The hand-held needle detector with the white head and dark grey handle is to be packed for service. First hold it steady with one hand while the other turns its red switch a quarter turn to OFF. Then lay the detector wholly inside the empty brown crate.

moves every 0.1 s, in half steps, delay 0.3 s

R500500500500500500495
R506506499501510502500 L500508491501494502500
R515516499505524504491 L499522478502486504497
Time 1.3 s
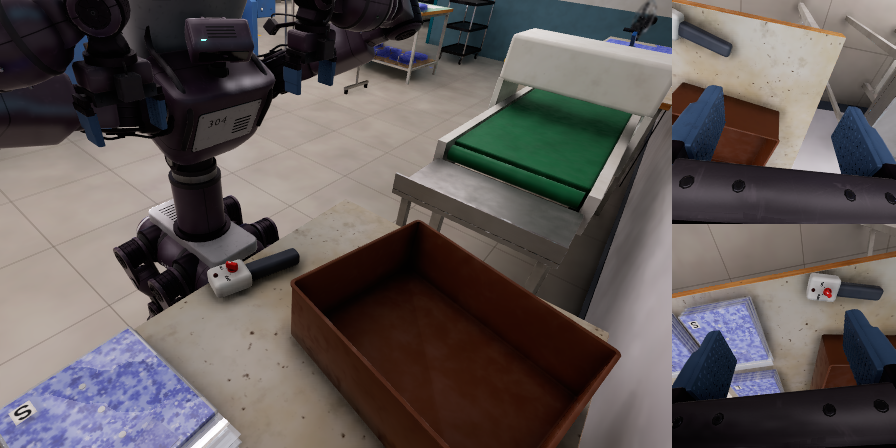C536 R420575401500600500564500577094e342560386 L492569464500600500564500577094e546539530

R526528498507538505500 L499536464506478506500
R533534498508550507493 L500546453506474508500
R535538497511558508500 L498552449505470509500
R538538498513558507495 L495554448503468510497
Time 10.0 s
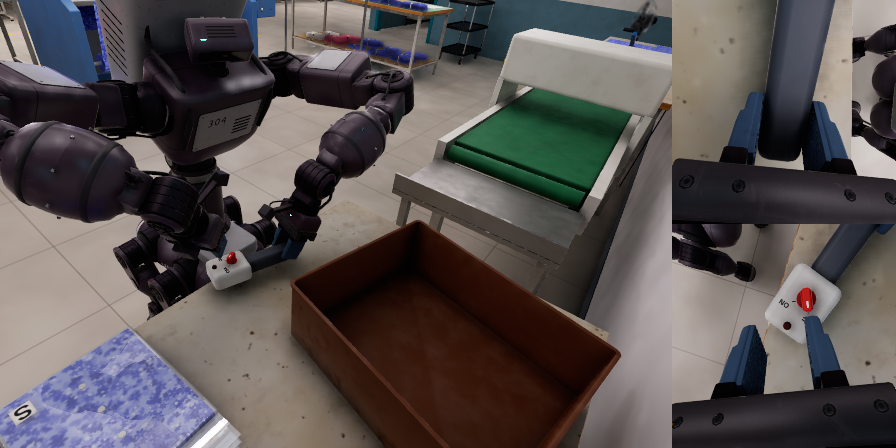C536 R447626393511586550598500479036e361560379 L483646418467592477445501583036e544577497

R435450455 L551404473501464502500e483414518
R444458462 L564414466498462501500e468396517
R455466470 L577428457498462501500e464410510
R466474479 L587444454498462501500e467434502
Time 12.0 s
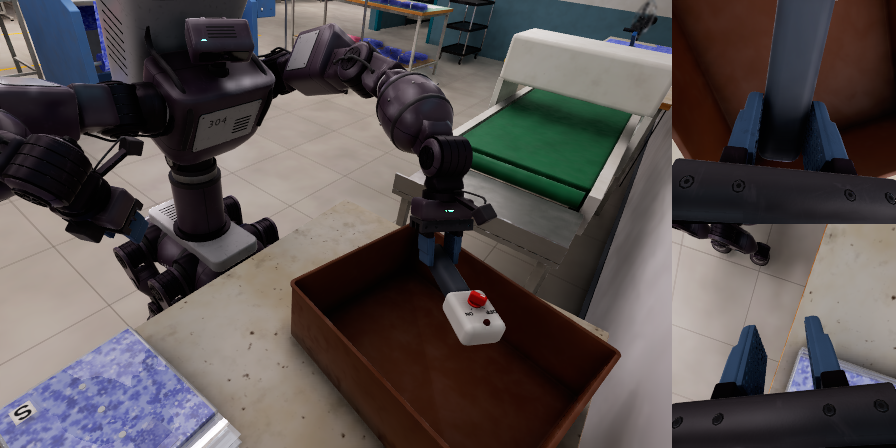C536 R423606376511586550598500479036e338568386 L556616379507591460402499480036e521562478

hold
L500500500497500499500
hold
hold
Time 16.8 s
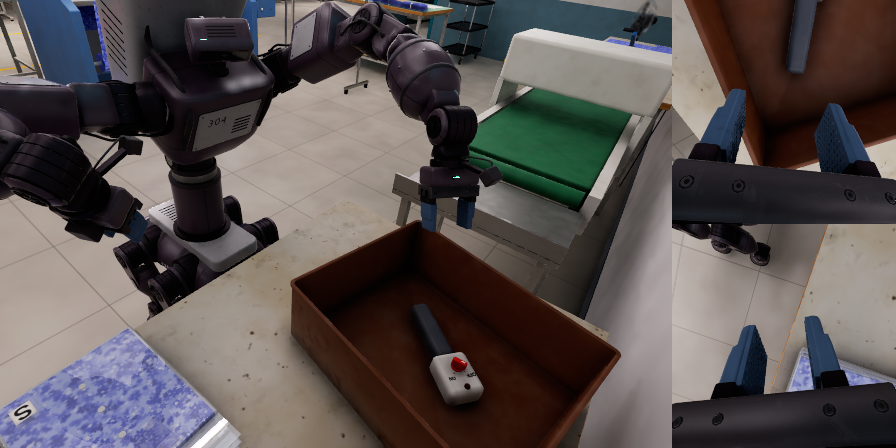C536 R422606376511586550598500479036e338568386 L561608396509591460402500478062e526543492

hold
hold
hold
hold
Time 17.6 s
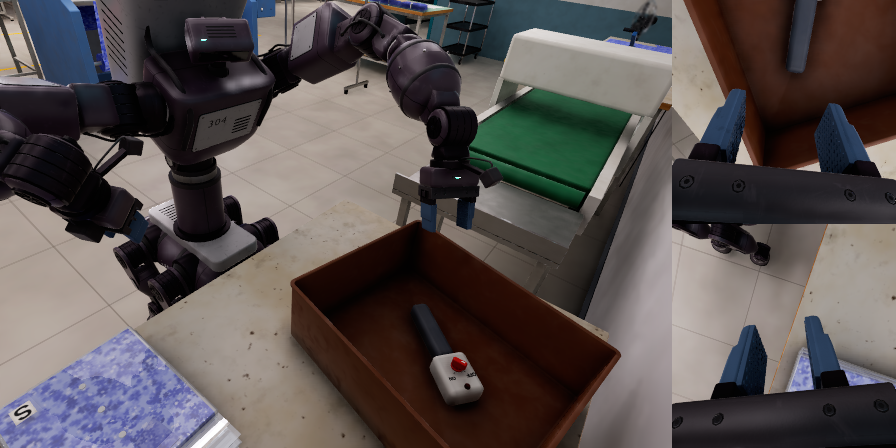C536 R423606376511586550598500479036e338568386 L561608395509592461402500478062e526543492

hold
hold
hold
hold
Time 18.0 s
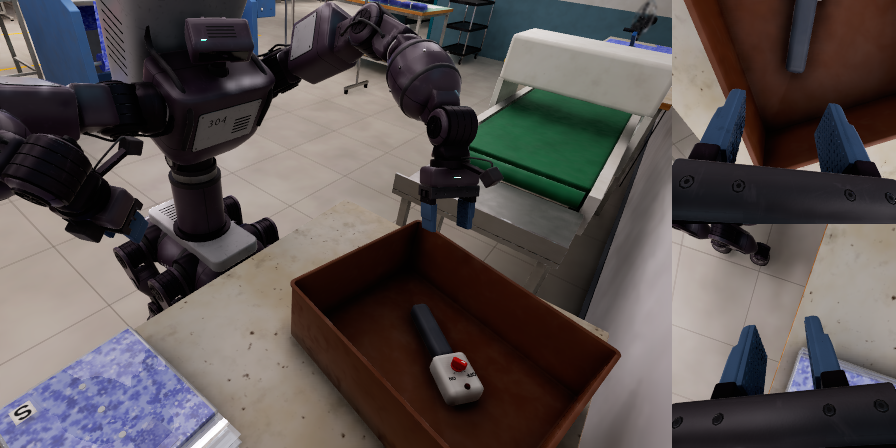C536 R422606376511586550598500479036e338568386 L561608395509592461402500478062e526543492

hold
hold
hold
hold
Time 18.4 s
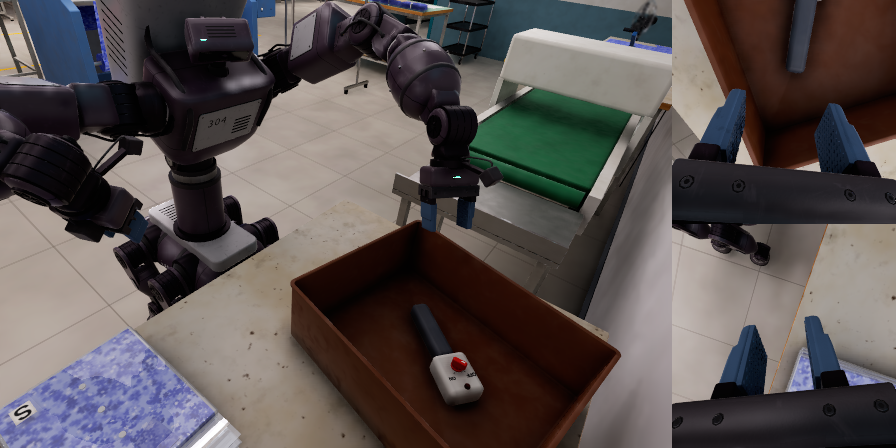C536 R422606376511586550598500479036e338568386 L561608395509592461402500478062e526543492

done
